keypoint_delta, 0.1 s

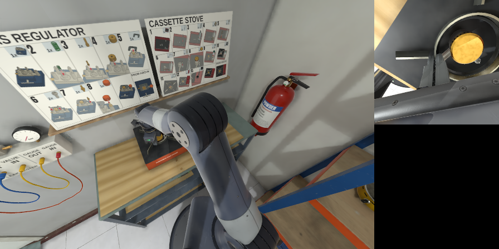R -176 583 385, 0 100 1, 0 -1 100, 1. Base. Camera 1497, 0 75 67, 100 0 0

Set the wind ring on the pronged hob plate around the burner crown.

R500501501500499488500499510
